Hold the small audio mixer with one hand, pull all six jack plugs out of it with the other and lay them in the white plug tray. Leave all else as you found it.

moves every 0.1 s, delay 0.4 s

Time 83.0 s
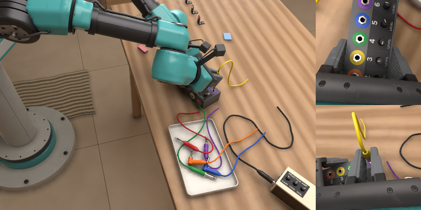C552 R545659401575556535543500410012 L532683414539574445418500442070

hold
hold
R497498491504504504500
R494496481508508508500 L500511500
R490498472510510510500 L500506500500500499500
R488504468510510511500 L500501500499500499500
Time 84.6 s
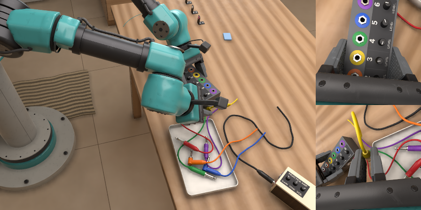C552 R534666369562571532499542409012 L532683414539574444418499443070

R498516496508509509500
R498512498507507507517 L500500499499500499518
R499506499504504504500
hold
hold
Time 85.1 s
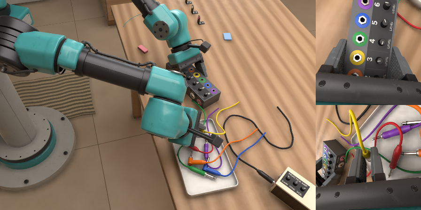C552 R531677362554577534474554420012 L532683415539574444418500442070

hold
hold
R496492499499500501500 L499494502
R490483498498499502500 L497487505
R482475498498499502500 L495479507
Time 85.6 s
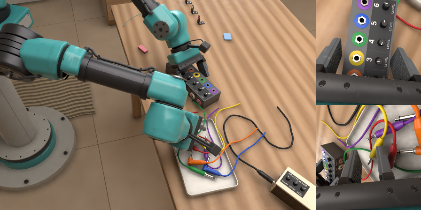C552 R530678362553577535469556423029 L532683414539573444418500442088

R474473499498499503500 L495474508
R465468502497498504500 L493467510
R460469506497498504500 L492464512
R457471508498499504500 L491461512
R455473509498499504500 L492462512
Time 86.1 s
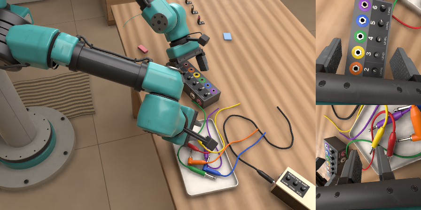C552 R523669361550580533469552421029 L530675417540573444418500442088

R455476511497498504500 L493466511
R456479511497498504500 L494472509
R464484510498499504500 L496479507
R475489507498499503500 L497487505
R488495504 L499494502
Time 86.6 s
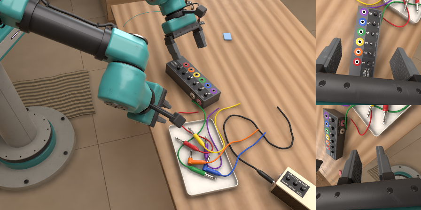C552 R499654365544585530468546417029 L525655423540573444418500442088

hold
R500501500
L500500500
hold
hold
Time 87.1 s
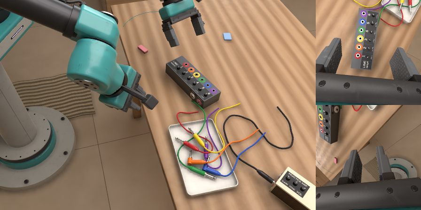C552 R487649368540587528467542416029 L524648425539573444418500442088

hold
hold
hold
hold
hold
